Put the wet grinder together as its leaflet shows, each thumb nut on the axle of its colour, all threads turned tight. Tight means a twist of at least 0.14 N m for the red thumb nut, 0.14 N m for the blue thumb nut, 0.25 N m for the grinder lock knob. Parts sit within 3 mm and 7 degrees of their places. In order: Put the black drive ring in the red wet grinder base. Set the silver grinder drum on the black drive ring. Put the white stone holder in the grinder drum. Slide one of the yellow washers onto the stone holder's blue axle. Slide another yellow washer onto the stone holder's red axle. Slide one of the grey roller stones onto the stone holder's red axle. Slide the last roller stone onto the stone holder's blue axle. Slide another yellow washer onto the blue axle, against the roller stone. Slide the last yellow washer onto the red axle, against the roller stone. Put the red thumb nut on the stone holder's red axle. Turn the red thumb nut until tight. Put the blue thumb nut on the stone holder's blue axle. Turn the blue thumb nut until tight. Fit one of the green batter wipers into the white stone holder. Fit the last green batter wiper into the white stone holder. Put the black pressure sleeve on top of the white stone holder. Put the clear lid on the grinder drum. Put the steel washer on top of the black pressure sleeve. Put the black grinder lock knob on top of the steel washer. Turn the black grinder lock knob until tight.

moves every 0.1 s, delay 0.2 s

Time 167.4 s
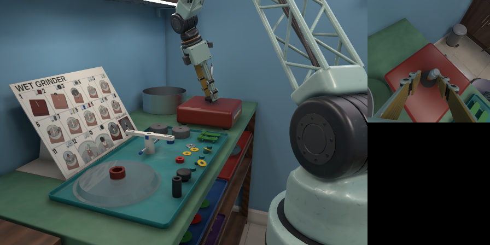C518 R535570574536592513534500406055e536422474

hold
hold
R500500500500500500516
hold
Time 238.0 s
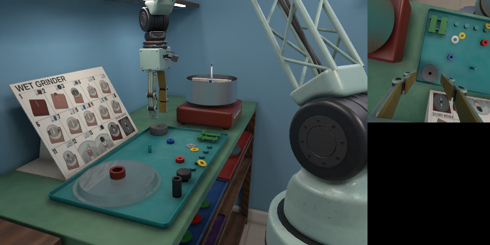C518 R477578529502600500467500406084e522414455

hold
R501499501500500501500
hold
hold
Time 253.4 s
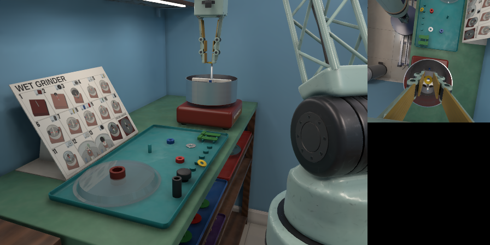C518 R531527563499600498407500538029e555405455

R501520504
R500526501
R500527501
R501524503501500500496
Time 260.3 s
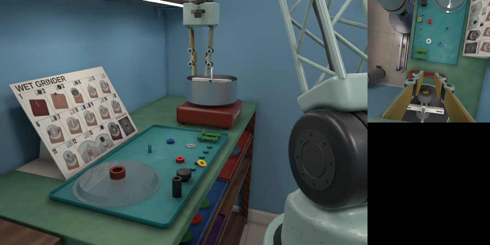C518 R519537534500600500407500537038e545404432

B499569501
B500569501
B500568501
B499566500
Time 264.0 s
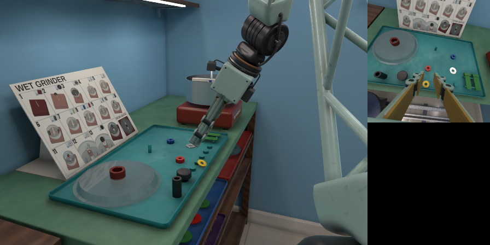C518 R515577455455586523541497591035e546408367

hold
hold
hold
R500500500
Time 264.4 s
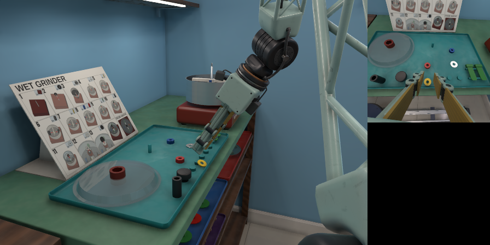C518 R517582455452584525549502587035e549411371

hold
R500501500
R500507500500501500500
R500514500
R500519500499502499500
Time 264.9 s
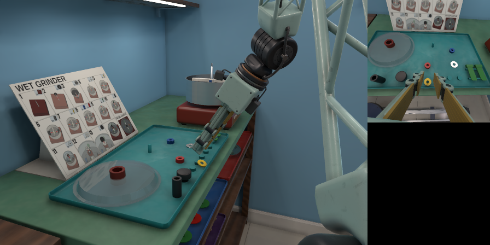C518 R517582455452584524549502587035e549411371

R500520500
R500517500500502499500
R500514500
R500507499
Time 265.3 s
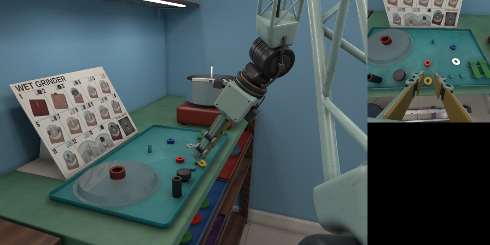C518 R517588455453585524550503586035e549414375

hold
hold
hold
R500500500500500500493
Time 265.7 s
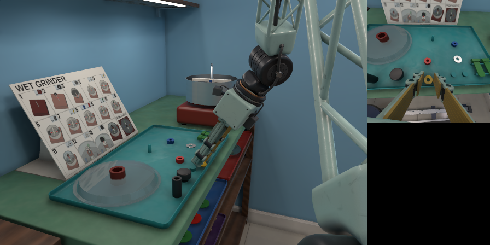C518 R517592455454585525551502586035e549416378

hold
hold
R500500500500500500497
hold
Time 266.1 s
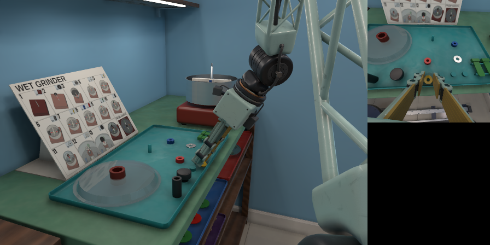C518 R517592455454585525552502586029e549416378

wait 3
R500488500
R500475500
R500459500
R500452500
R499446500
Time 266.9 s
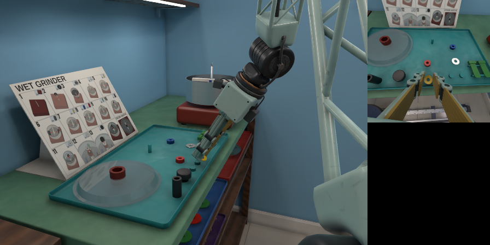C518 R517585454454585526552502586029e548413374

R500445501
R500445501499500500500
R500445501
R499447500
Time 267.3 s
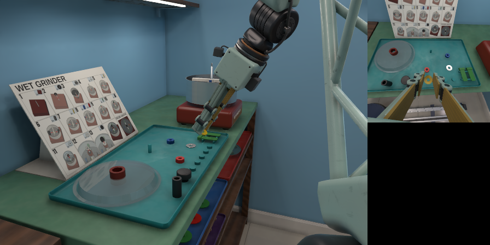C518 R517563455455585526552502585029e546403359

R499451501
R500461500
R500473501
R500487501
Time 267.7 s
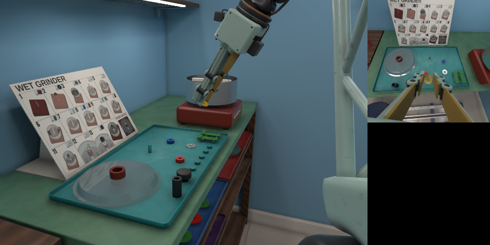C518 R517542455455586526552502585029e544395344

hold
hold
hold
R500500500
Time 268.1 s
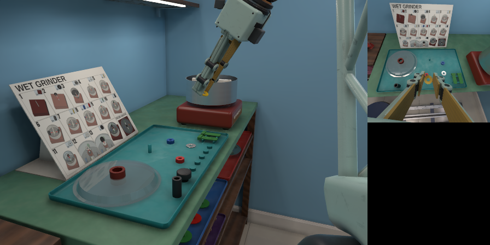C518 R517537455455585525552502585029e543393340

B500497500
B500491500
B500482500
B500473500
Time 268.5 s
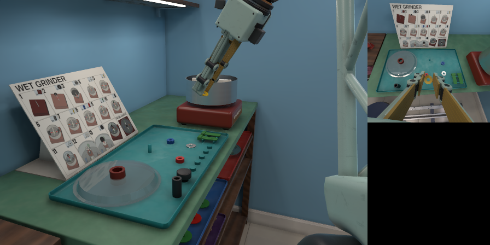C518 R517537455454585525552502585029e544394340

B500463500
B501455500
B501448500
B500442501
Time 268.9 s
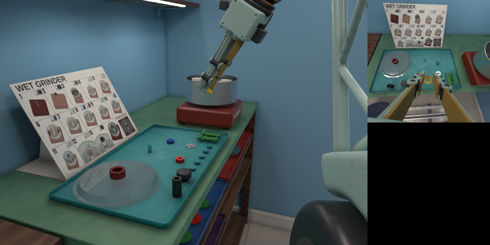C518 R522537466455585526552502585029e547393349

B500437501
B501434500
B501432500
B500431500
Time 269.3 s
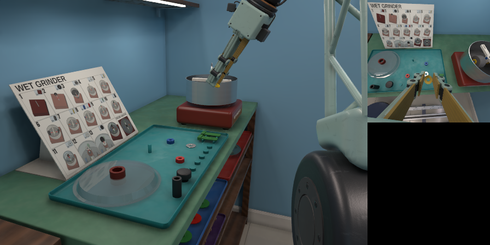C518 R531537489454585525552502585029e556393371

B500432500
B501435500
B501439501
B500443501
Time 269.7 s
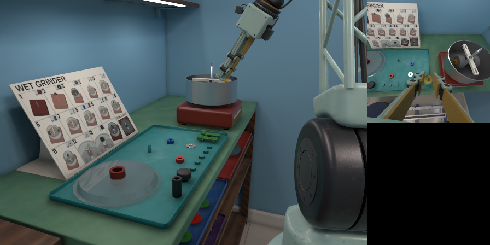C518 R541537515454585525552502586029e567394397

B500449500
B500456500
B500464500
B500473500
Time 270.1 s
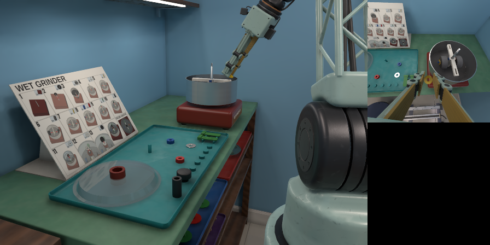C518 R549537536454585525552503586029e575394420

B500483500
B500492500
hold
hold
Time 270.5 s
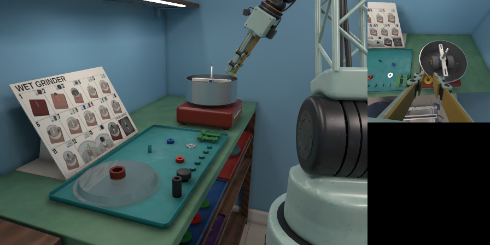C518 R553537546454585525551503586029e580394431

hold
hold
hold
R490504494499500499500
R478508488498500498500
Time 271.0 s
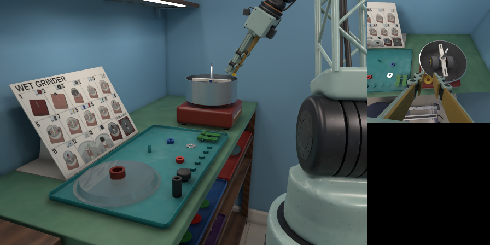C518 R553537546454585525552502586029e580394431

R465513481497500496500
R459515476496500495500
R454517473495500495500
R454517474495500495500
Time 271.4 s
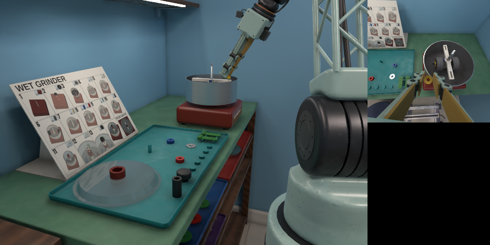C518 R545540542456587523552503586029e576393430

R457520475495500495500
R460523477495499495500
R465526480495499496500
R469528483496500496500
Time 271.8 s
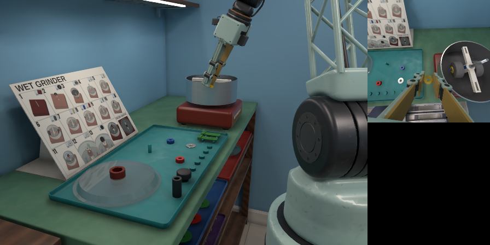C518 R527548531464592517553505585029e566392429

R477526486496500497500
R483522490497500498500
R489519493497500499500
R490518494498499499500
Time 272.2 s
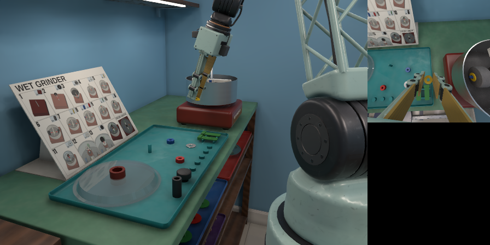C518 R513559524470595512553506585029e557395433

R492519496498499499500
R493518496498500498500
R493520496498501498500
R493520496498500498500
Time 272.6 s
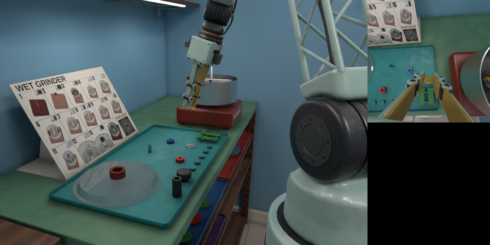C518 R509567522472596508552508585029e553398439

R496521497498500498500
R496522498498500498500
R497522498
R498523498499500498500
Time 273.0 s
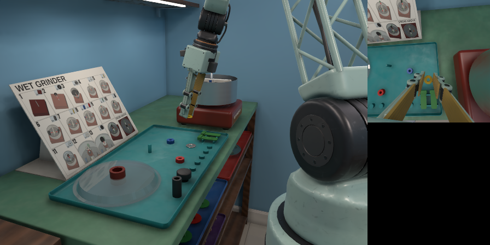C518 R507575520475597505553509584029e549402445

R499524499498500498500
R499524500498500498500
R500523500499500498500
R500519499499500498500
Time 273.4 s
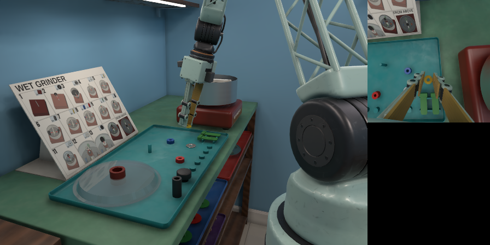C518 R506585520478597503553510584029e545406452

R500511499
hold
R500500500
hold
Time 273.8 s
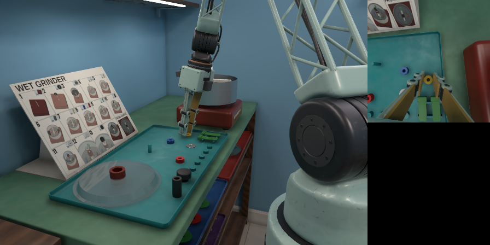C518 R505593520480598501554510584029e543411458

hold
hold
R500500500500500500509
hold
hold
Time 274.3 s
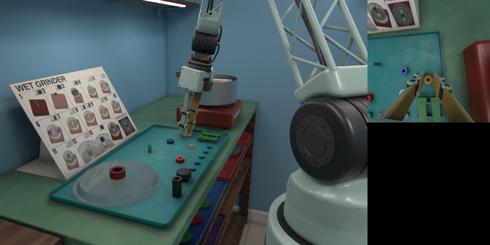C518 R505593520480598501554510584029e542411458

hold
hold
hold
R500492500501497500500
R500486500502492500500
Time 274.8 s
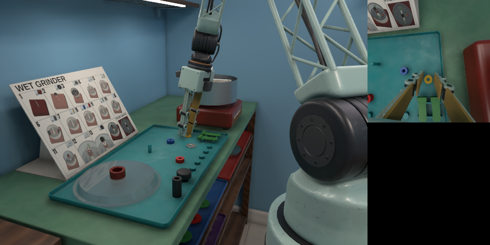C518 R505593520480598501554510584038e542411458

R501487499504481499500
R501495500505472498500
R501499500505467497500
R501498500506466497500
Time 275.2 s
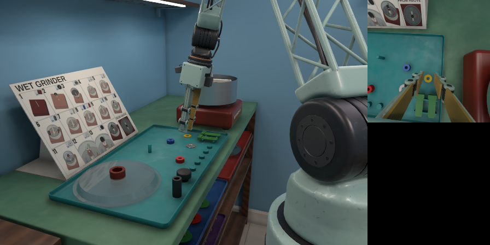C518 R506589520481598501537506593038e543409455

R501498500506466497500
R501498499506467498500
R501499500505467498500
R501498500505467497500
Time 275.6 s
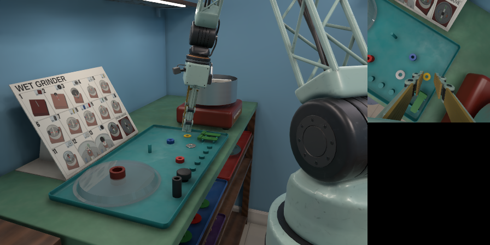C518 R506588520484599501489497599038e542408454

R501498500505466497500
R501498499504466497500
R502499500504467497500
R501499500504467497500
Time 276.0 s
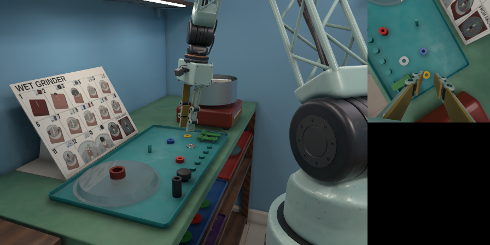C518 R507587519487599501444492582038e541408453

R501498499503466497500
R501498499503466497500
R501499500503466497500
R501499500503466498500
